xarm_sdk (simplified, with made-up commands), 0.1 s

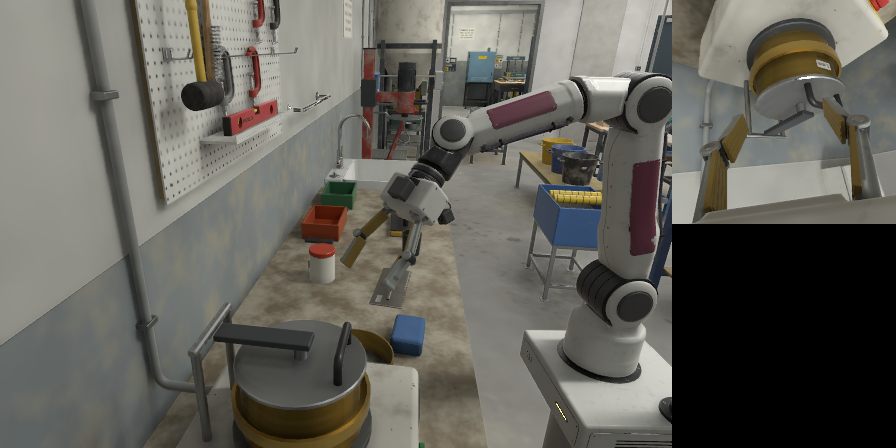R 554 154 1183, 53 44 -72, -64 77 0, 94. Camera 594 842 1540, 2 -93 -37, -100 -2 0
arm.set_servo_cartesian([554.3, 154.0, 1183.0, 179.9, 44.1, -140.4])
arm.set_gripper_position(553)

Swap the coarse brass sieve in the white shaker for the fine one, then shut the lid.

arm.set_servo_cartesian([553.2, 152.4, 1184.0, 180.0, 44.1, -139.9])
arm.set_gripper_position(631)
